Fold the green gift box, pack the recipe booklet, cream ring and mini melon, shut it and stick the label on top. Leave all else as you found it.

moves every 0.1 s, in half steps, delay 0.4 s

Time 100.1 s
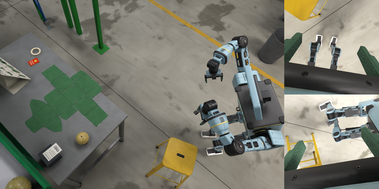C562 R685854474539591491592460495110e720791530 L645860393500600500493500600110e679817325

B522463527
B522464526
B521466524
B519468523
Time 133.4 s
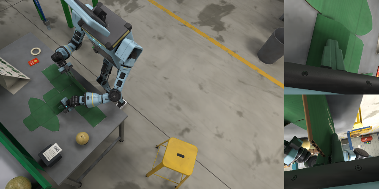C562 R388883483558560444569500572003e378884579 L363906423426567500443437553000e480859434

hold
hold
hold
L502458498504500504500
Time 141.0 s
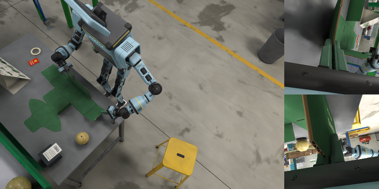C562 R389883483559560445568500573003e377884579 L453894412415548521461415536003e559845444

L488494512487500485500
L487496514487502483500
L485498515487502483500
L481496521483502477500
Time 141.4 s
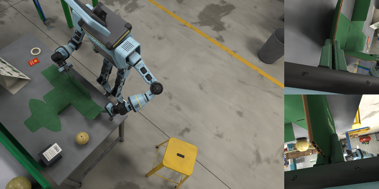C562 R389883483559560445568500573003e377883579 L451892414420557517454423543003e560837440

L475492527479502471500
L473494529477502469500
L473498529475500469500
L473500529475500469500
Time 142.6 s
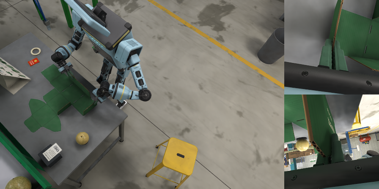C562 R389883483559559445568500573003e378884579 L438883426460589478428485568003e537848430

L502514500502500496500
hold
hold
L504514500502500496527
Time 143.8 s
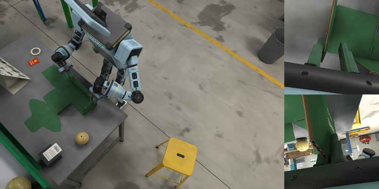C562 R389883483559559445568500573003e378884579 L435884429471591470427499568037e524854429

L496492510506492498500
L487494516508488496500
L479496525512480494500e442516492
R500504500 L471498535514472491500e421508485
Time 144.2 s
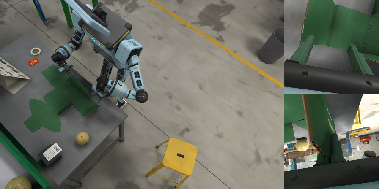C562 R389883483558560445568501573003e378884579 L440875430465591476426490567066e531849428

L465498539516470489500e413494479
L464496541516468489500e415484479
L466496541516468489500e421480483
L466494541516468489500e424476487
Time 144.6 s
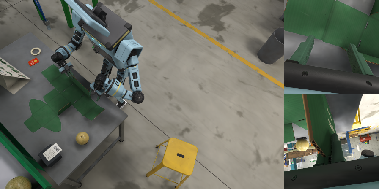C562 R389883483559559445568500573003e378884579 L438873433470593478420488559066e523851427

L464496541516468489500e428474489
L464496543518468489500e432472491
L464494543518468489500e438470494
L466494541516470491500e444468496
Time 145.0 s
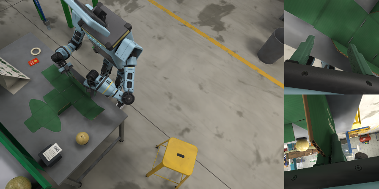C562 R389883482559559445568500573003e378884579 L430873442483597483408490537066e505849422

L471500533512474492500e456472496
L477506525510480494500e470478497
L485514517508488496500e484480495
L490528512e494482494
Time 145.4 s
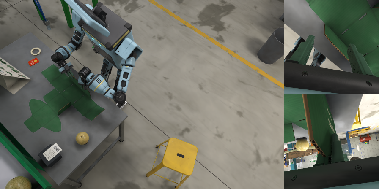C562 R389883482559559445568500573003e378884579 L422871452495600494401496510066e490843421

L492560508502498500500e500490496
L490584506500500500500e504508502
L486560489500506500500
L483522475500514500500
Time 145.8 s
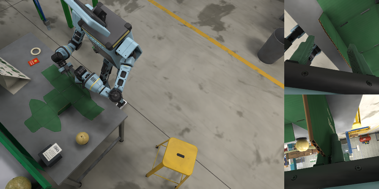C562 R389883482559559445568500573003e378884579 L418873457500600500400500497066e483837420

L475502469500516502500
L469500475500518502497
L463498483500522500500
L458498490500528500500
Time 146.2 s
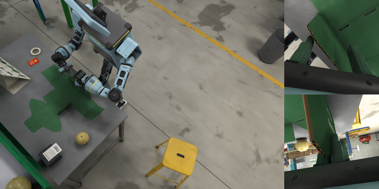C562 R389883482559559445568500573003e378884579 L415886456500600500400500500066e483837420

L458500502500532502500
L460500510500532502500
L465500519500530500500
L471500525500530500496
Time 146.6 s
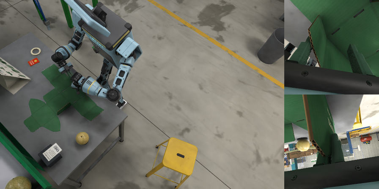C562 R389883482558560444569500572003e378884579 L408886452500600501401500515066e479836420

L475498531500528502500
L479498535500524502496
R502504500 L482500541500522502500
L488500544500520500496e475494513
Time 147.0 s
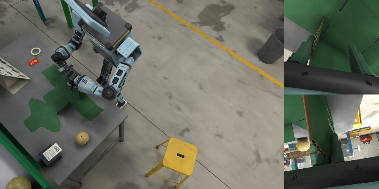C562 R389883482558560444569500572003e378884579 L400886454501600501407500537060e472835423

L498500548500520500500
L504498546502520500500
L505500530502512500500
hold
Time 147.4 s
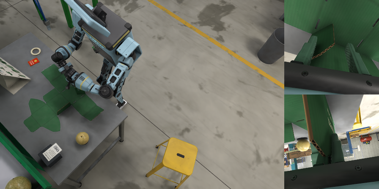C562 R389883482558560444569501572003e378884579 L397886461500600500415500552056e466835426

L502502502
L502502502500500500497
hold
L500500500
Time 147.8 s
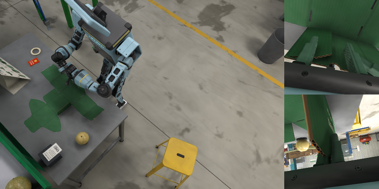C562 R389883483558560445568501573003e378883579 L397886469500600500422500563053e462834428

hold
hold
hold
hold
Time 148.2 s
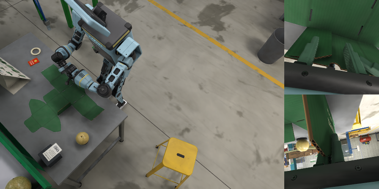C562 R389883483558560445568501573003e378883579 L397886469500600500423500563050e462834428

L503472470500504500500
L506444442500508500500
L510434440500508502500
L510446460500506502500
L503468474496504502500
L493488474494502504500
L480510459490502510500
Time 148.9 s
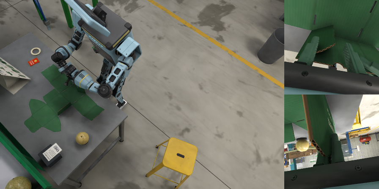C562 R389883483558560445568501573003e378883579 L397880463500600500424500566050e464831425

L464526439483500515500
L453538422479500519500e506502496
L445542412475500521500e506504498
L443544408473500523500e504512500
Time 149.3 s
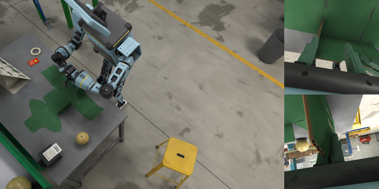C562 R389883482558560445568501573003e378883579 L398872456498600498427500568050e468826422

L441544408475500525500e502518504
L443548410475500525500e500522506
L445548416477500523500e494522512
L455558432483500515500
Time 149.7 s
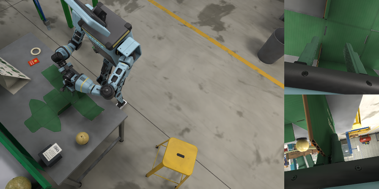C562 R389883482558560445568500573003e378884579 L388880441485598484427500568050e469827422

L462566451492500508500
L467576465
L471572473498500502460
L478546487500500502460
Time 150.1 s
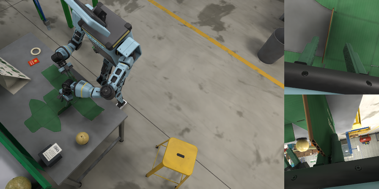C562 R389883482558560445568500573003e378884579 L378888424470590469427500569050e468831423

L486518499500500500460
L494502504500500500472
hold
hold
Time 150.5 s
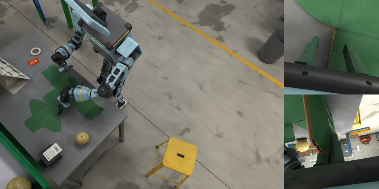C562 R389883482558560445568500573003e378883579 L369904413466587464427500569043e463838429

hold
hold
hold
hold
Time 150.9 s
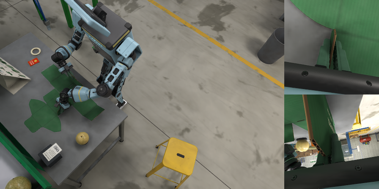C562 R389883482558560445568500573003e378883579 L367906413466587464427500569009e461839431

hold
L500502502
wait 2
L504484508500500500505
L511464514
L519444525e523472471
L529432537e527466467
L538432549e533470469
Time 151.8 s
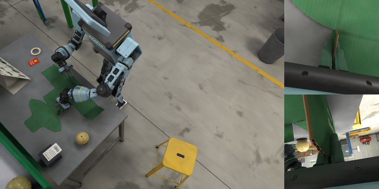C562 R389883482558560445568500573003e378883579 L367906413466587464427500569002e461839431

L546440558e535478473
L554454566506500498505e537486477
L557466570e535492483
L559482574e531500487
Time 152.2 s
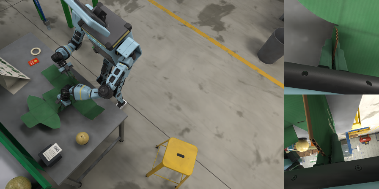C562 R389883483558560445568500573003e378884579 L370898415465586462427500568003e465835426

L559498574506502500500e528508491
L553510568
L542514556
L525512537
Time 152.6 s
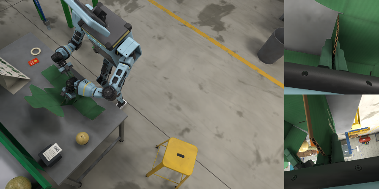C562 R389883483559560446568500574003e378884579 L383887428466586462427501568003e473832421

hold
hold
hold
R498504496500502502527
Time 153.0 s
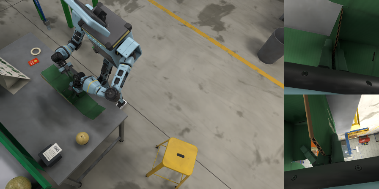C562 R389883483559560447567499574003e377884579 L393888439466586462426501568003e478835420

hold
hold
hold
R491486514500500500514
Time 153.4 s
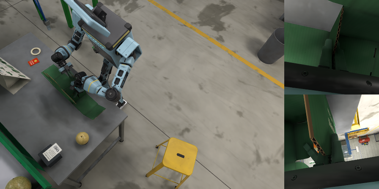C562 R389883483559561447567499574003e377884579 L395889441466586462426500568003e478835420

R473462539
R456450548496500498507
R452458540494502496500
R445472522492506490500
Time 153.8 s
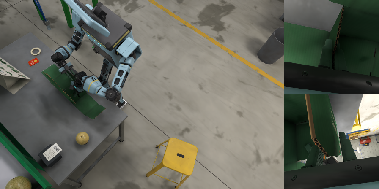C562 R389884483558561446568500573030e377883578 L395889442466587464427500568003e478835420

R428482505487508485500
R412488495483512479500
R404488492479514477500
R408494487479514477500
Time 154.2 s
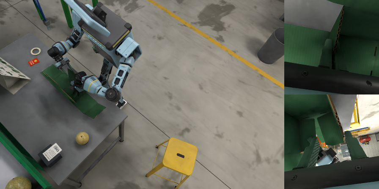C562 R382876490558560445568500573050e372881584 L395889442466587464427500569003e478835420

R417508477479512479500e501502470
R431526461481512479500
R444542448481514479500
R450554440481514479500
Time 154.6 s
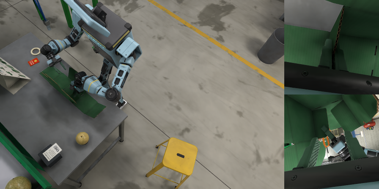C562 R363872491561544434574499567050e370880585 L395889442466587464427499568003e478835420

R450560438481514479500
R462548451485510483500
R483524475
hold
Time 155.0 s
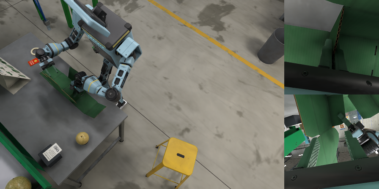C562 R347876484560523423580496560050e370880577 L395889442466587464427500569003e478835420

R502500500
hold
R504500488502500500500
R509500468506496498500
